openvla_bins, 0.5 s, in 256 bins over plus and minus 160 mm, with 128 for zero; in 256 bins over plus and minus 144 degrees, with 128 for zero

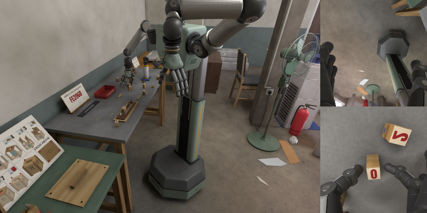R -308 -220 1822, -4 87 49, -67 34 -66, 36, tips 0 -28 145, 23 87 140, 0 26 146, -23 87 140. L 47 -88 804, 0 87 50, -60 -40 69, 126, tips 0 76 145, 23 -74 147, 0 -74 147, -23 -74 147. Base. Camera 757, 0 -87 -50

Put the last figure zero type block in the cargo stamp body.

128 118 122 128 132 130 107 128 124 128 128 135 123 128 132 128 128 135 122 128 128 128 128 128 128 255 128 128 128 128 128 128 128 128 128 128 128 128 128 128 128
